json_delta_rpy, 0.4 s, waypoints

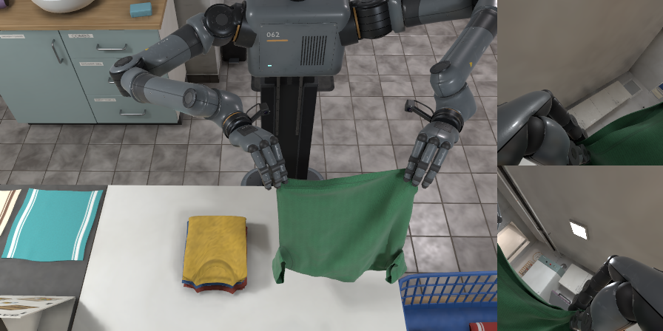R 654 -66 489, 71 41 -57, 50 28 82, 0, tips 14 38 124, 24 50 125, 6 50 126, -13 48 121. L 659 199 498, 71 -42 -57, -49 29 -82, 0, tips 15 -39 124, 24 -49 124, 6 -49 125, -13 -48 121. Base. Camera 1223 -100 1284, -60 -3 -80, -1 100 -3

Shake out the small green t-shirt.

{"right": {"position": {"x": -97.5, "y": 2.0, "z": 76.3}, "rotation": {"roll": 7.9, "pitch": -14.1, "yaw": -0.8}, "thumb": {"thumb_x": 8.0, "thumb_y": 39.5, "thumb_z": -21.3}, "index": {"index_x": -1.9, "index_y": -24.3, "index_z": -12.5}, "middle": {"middle_x": 0.0, "middle_y": -12.8, "middle_z": -7.1}, "ring": {"ring_x": 0.4, "ring_y": 0.8, "ring_z": 0.4}}, "left": {"position": {"x": -96.2, "y": 3.0, "z": 73.4}, "rotation": {"roll": -8.4, "pitch": -14.0, "yaw": 1.2}, "thumb": {"thumb_x": 7.8, "thumb_y": -39.4, "thumb_z": -21.2}, "index": {"index_x": -2.0, "index_y": 23.0, "index_z": -12.3}, "middle": {"middle_x": 0.0, "middle_y": 12.4, "middle_z": -6.6}, "ring": {"ring_x": 0.5, "ring_y": 0.0, "ring_z": 0.0}}}
